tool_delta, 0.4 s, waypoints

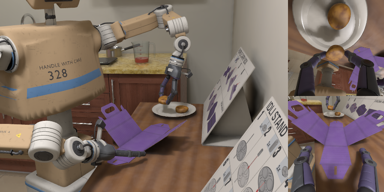R -87 437 858, 48 37 79, 86 0 -52, 126, tips 0 -75 146, 0 74 147. L 73 392 1208, -32 94 -12, 37 0 -93, 45, tips 0 31 146, 0 -31 147. Base. Camera 1323, -1 30 95, 100 4 0

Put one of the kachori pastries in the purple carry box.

R500500500500500500500t500500499i500500500 L440593524482500451485t500496499i500505499 B500500500
